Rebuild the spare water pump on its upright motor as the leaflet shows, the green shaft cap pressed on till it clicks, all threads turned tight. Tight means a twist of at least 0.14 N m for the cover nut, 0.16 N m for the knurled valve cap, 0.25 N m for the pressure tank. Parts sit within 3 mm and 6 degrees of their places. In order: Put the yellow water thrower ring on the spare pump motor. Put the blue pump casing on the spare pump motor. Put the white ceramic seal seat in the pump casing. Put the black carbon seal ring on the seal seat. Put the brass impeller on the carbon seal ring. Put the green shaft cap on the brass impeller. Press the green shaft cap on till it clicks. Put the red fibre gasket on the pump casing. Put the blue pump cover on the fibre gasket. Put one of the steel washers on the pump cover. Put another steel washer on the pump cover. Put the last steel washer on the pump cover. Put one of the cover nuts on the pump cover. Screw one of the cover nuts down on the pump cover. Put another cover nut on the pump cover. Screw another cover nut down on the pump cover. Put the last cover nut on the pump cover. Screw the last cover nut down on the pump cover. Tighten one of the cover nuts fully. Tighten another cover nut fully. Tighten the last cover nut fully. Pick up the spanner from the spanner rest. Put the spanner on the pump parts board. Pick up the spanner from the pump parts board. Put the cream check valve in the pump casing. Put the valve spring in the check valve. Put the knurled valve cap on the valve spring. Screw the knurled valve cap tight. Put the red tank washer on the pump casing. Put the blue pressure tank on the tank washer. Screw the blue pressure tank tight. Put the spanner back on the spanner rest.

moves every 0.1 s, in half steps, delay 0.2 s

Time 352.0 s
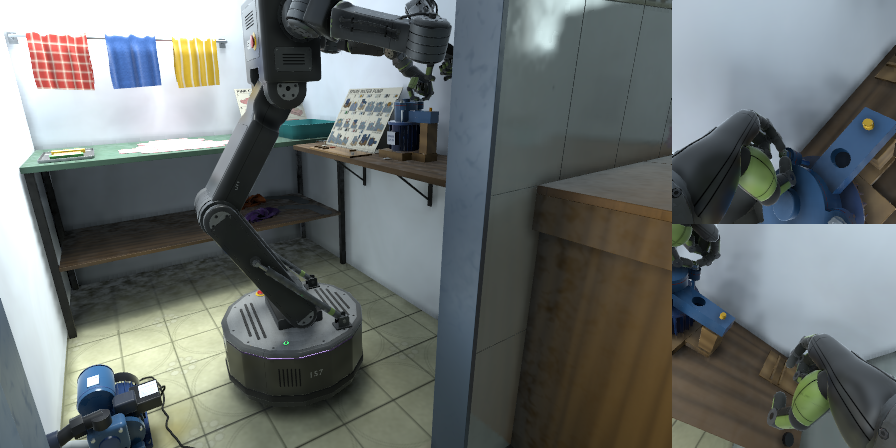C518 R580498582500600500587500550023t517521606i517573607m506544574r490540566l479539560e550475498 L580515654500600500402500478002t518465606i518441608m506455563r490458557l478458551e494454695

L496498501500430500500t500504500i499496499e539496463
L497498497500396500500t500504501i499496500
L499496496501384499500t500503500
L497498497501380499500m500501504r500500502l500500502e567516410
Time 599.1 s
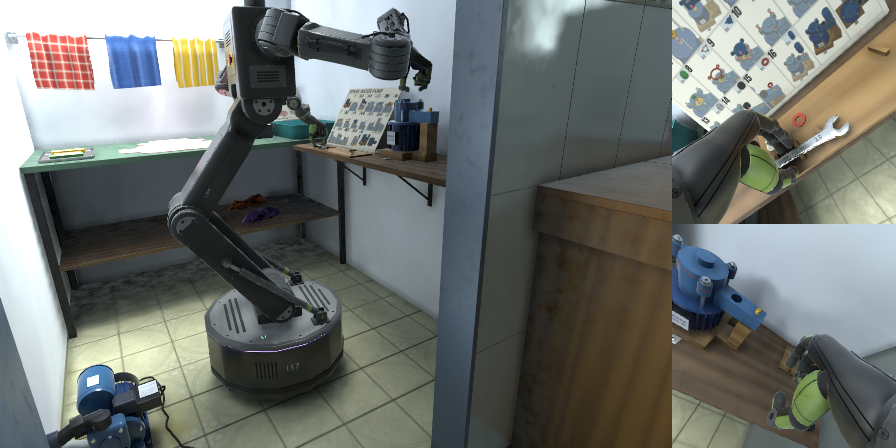C518 R561505588500600500588500547023t517521606i517573607m506544574r490540566l479539560e530483505 L478560727500600500410500456022t515471624i524434625m506435625r490460566l479461560e384490708

Lt500496500i500504500m500505500
Lt500496500i500504500m500505500
Lt500501500i500505500m500501500
Li500505500
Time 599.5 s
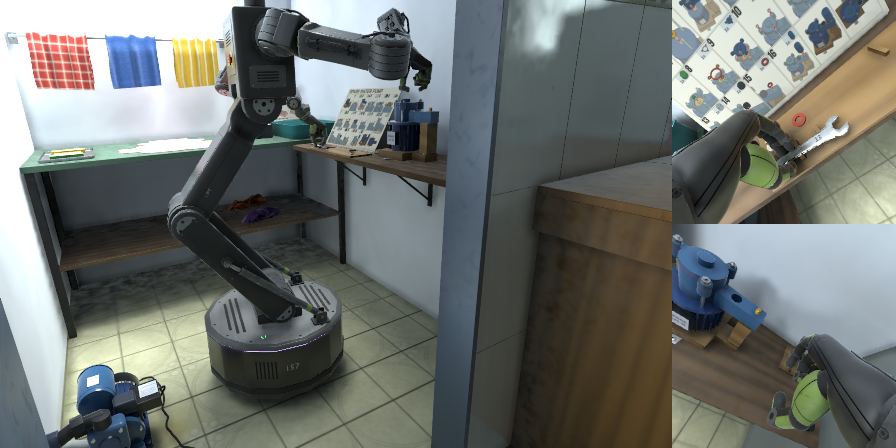C518 R561505588500600500588500547023t517521606i517573607m506544574r490540566l479539560e530483505 L478560727500600500410500456011t515466625i524439625m506440626r490460566l479461560e384490708

Lt500494498i499501499m500503498
Lt501486496i499503498m500506497r500500498l500500498
Lt502480493i498505497m500509496r500500497l501500497
Li499507498
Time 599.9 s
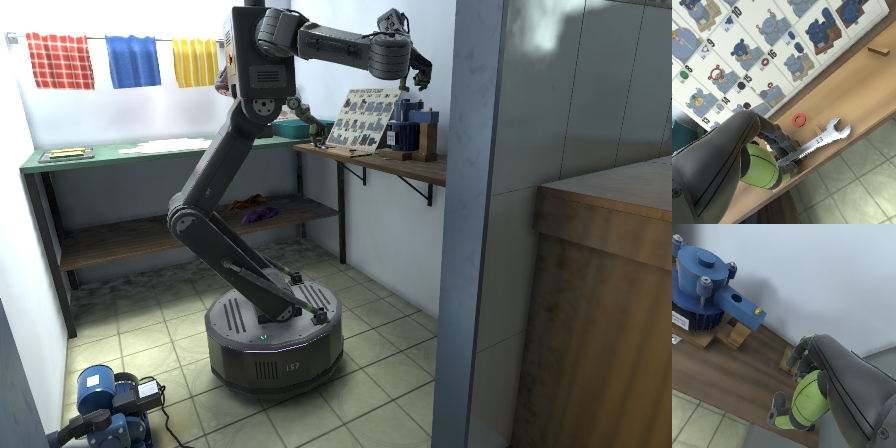C518 R561505588500600500588500547023t517521606i517573607m506544574r490540566l479539560e530483505 L478560727500600500410500456010t515467625i524442625m506441625r490460566l479461559e384490708

Lt502483494r500500497l501499497
Lm499509496r500500497
Li498508497l500500498
Lr500500497l500500498
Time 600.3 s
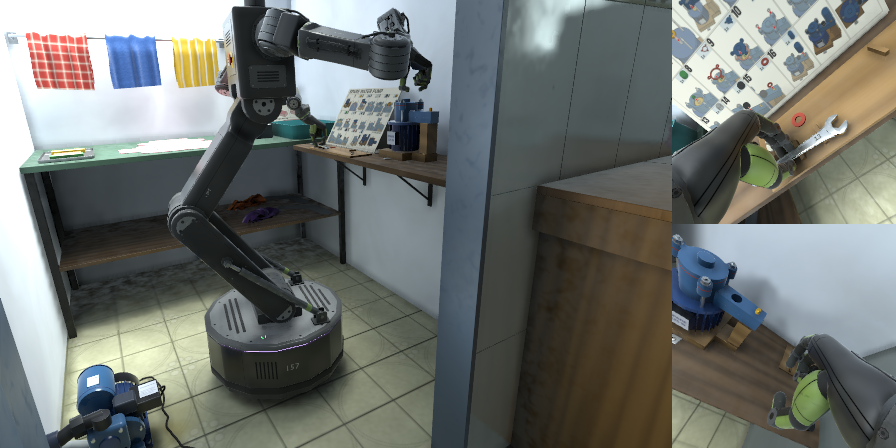C518 R561505588500600500588500547023t517521606i517573607m506544574r490540566l479539560e530483505 L478560727500600500410500456008t515464624i524441625m507441625r490460562l479460556e384490708

hold
L499494499r500499497l500499498
L499490499
L499486499
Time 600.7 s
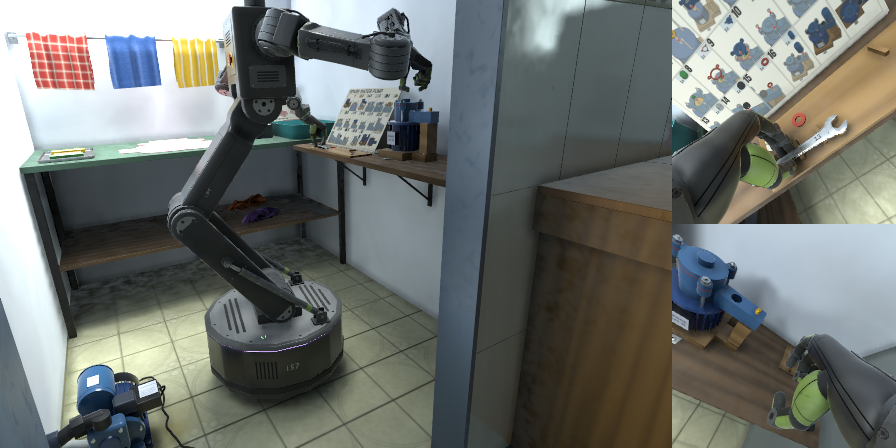C518 R561505588500600500588500547023t517521606i517573607m506544574r490540566l479539560e530483505 L478560727500600500410500456008t515464624i523441625m506441625r490460559l479460553e383490708

L499486499r500499498l500499498
L499488499
hold
L500496497r499498499
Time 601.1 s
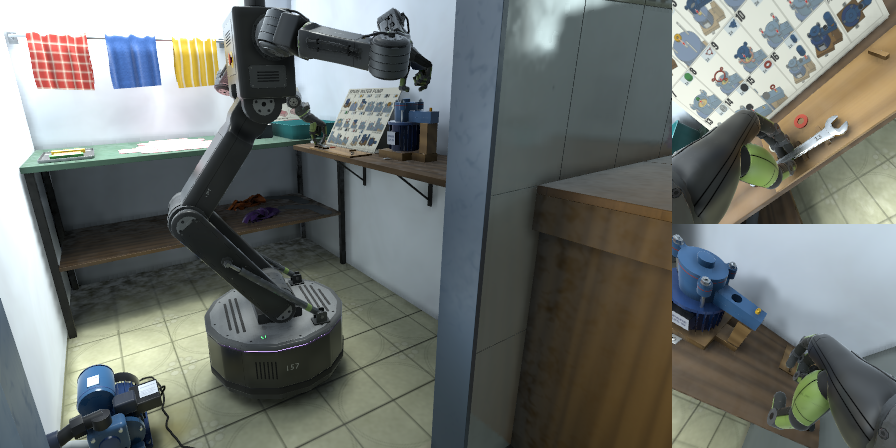C518 R561505588500600500588500547023t517521606i517573607m506544574r490540566l479539560e530483505 L478558727500600500410500456008t515464624i523441625m506442625r490458556l478459551e383489708

hold
hold
Le497510494
Le494536478
Le493558466
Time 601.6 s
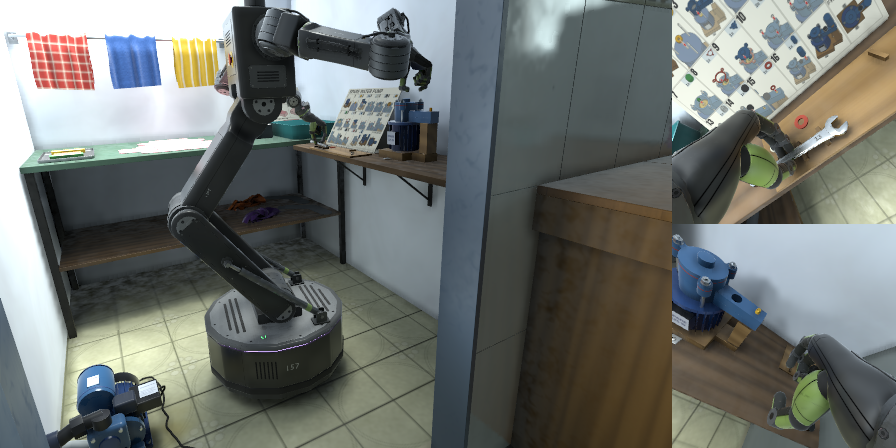C518 R561505588500600500588500547023t517521606i517573607m506544574r490540566l479539560e530483505 L478558727500600500410500456008t515464624i523441625m506442625r490457556l478458551e383490707

Le497566460
Le501566459
Le507566456
Lt501484494e512564457
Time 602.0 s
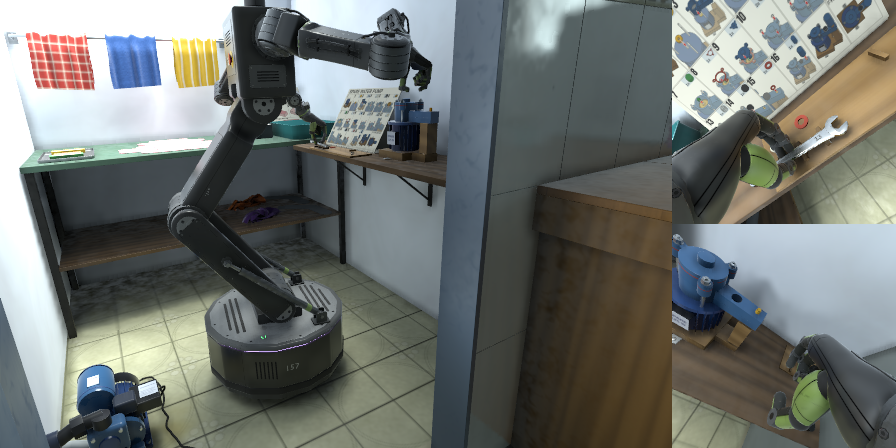C518 R561505588500600500588500547023t517521606i517573607m506544574r490540566l479539560e530483505 L478558727500600500410500456008t515464624i523441625m506442625r490457556l478458551e382503700

hold
Le503514489
hold
L499498499499500499500
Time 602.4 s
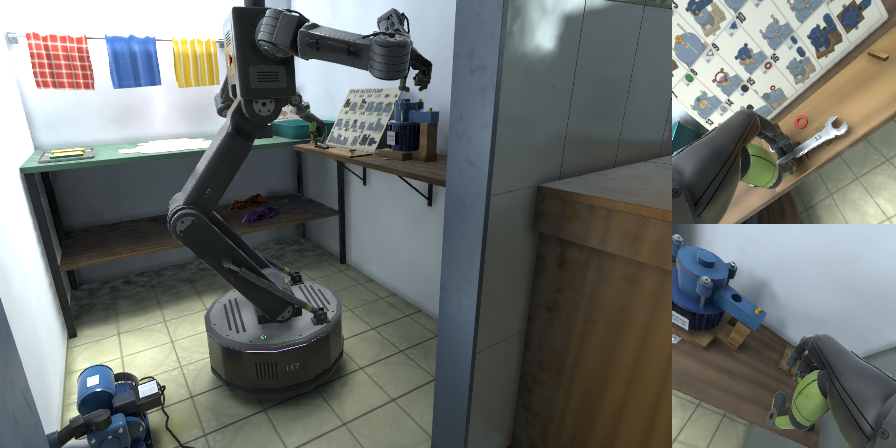C518 R561505588500600500588500547023t517521606i517573607m506544574r490540566l479539560e530483505 L478557727500600500410500456008t515464624i523441625m506442625r490457556l478458551e384512694

hold
L499494499
L500478497
L502458496
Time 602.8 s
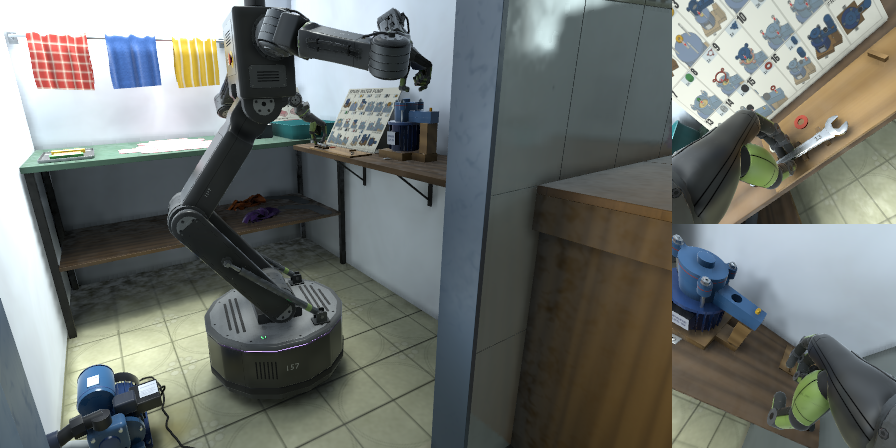C518 R561505588500600500588500547023t517521606i517573607m506544574r490540566l479539560e530483505 L478557727500600500410500456008t515464624i523441625m506442625r490457556l478458551e384512693

L509446489
L520442480500498500500
L536434468500496500500
L548428457500494500500t500484495i500507498m499509496
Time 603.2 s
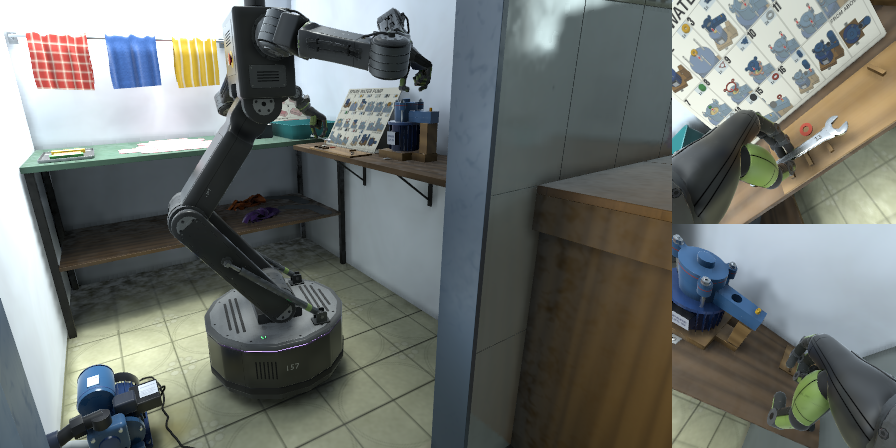C518 R561505588500600500588500547023t517521606i517573607m506544574r490540566l479539560e530483505 L480548725500600500410500456008t515464624i523441625m506442625r490457556l478458551e385510697

L552428453
L555430451500496500500
L557432449500492500500
L558434448500490500500
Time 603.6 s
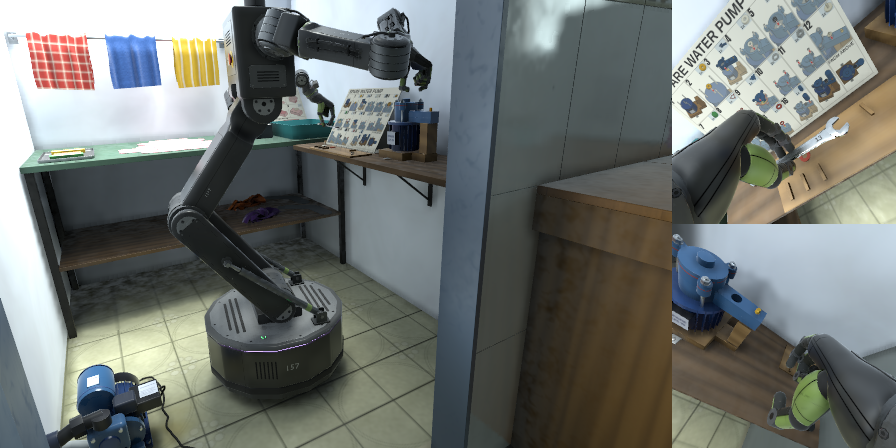C518 R561505588500600500588500547023t517521606i517573607m506544574r490540566l479539560e530483505 L491533716500600500412500453008t515465624i524441625m506441625r490457556l478458551e396507706

L560438447500492500500e603496531
L562440447500492500500e617510516
L565442444499492499500
L565444444499492499500
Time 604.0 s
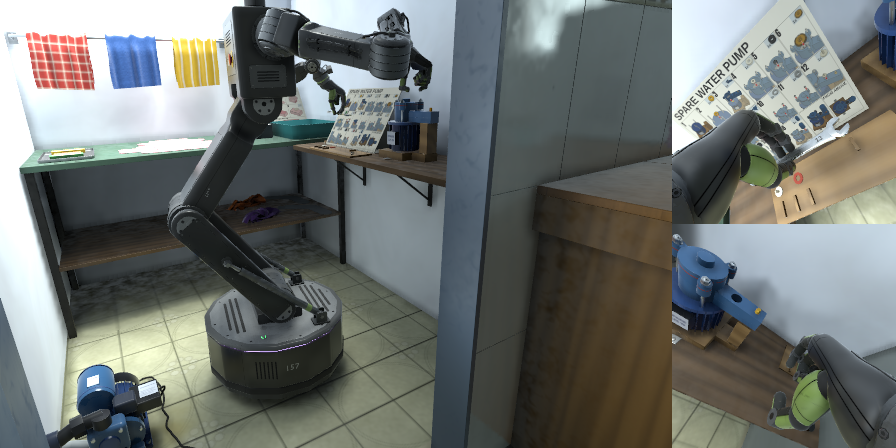C518 R561505588500600500588500547023t517521606i517573607m506544574r490540566l479539560e530483505 L504520705500600500415500447008t514465624i524441625m506441625r490457556l478458551e418505713

L564444443500492497500e621482497
L561446445501490499500e607458506
L549458453501486499500e589456501
L538472458499482499500e573466494
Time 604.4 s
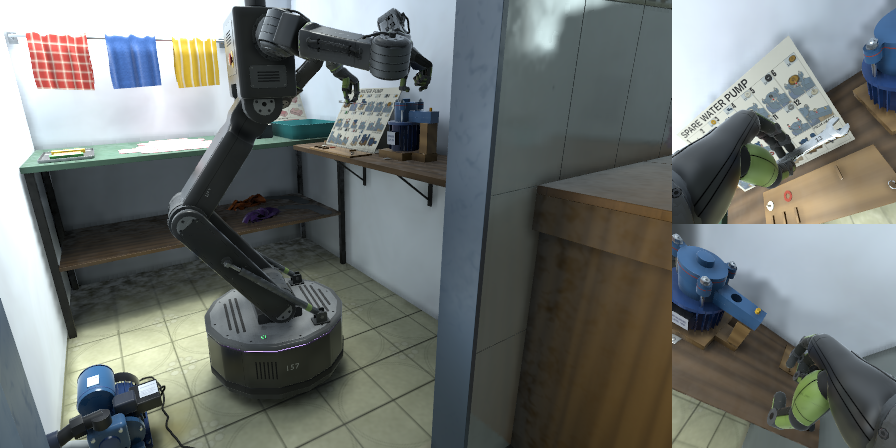C518 R561505588500600500588500547023t517521606i517573607m506544574r490540566l479539560e530483505 L518509693500600500419500441008t514465624i524441625m506441625r490457556l478458551e443502713

L530484462499476499500e560458498
L525490465500468497500e552428510
L523492466500464497500e549406513
L520496469500464497500e548404505
